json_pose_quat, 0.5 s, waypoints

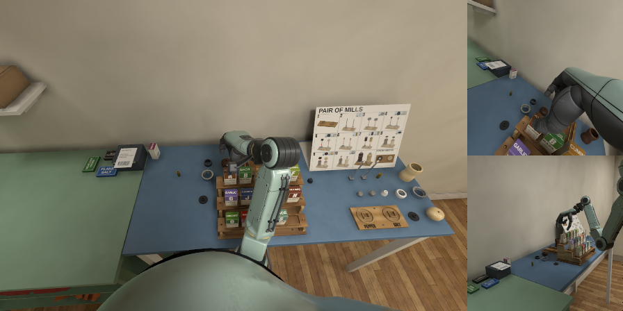R 510 -154 269, 19 26 -95, 98 -2 19, 41, tips 20 14 148, 19 97 150, 8 52 89, -13 48 80. Base. Head -21 50. Camera 102 -27 808, 60 -22 -77, -35 -94 0
{"arm": {"position": [0.510, -0.154, 0.269], "rotation": [0.025, -0.696, -0.699, -0.162], "gripper": 0.041, "thumb": [0.020, 0.014, 0.148], "index": [0.019, 0.097, 0.150], "middle": [0.008, 0.052, 0.089], "ring": [-0.013, 0.048, 0.080]}, "base": [0.000, 0.000, 0.000], "head": [-0.360, 0.879]}

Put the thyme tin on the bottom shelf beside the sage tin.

{"arm": {"position": [0.647, -0.051, 0.221], "rotation": [-0.001, -0.764, -0.638, -0.098], "thumb": [0.020, 0.015, 0.148], "ring": [-0.013, 0.048, 0.079]}, "head": [-0.358, 0.879]}
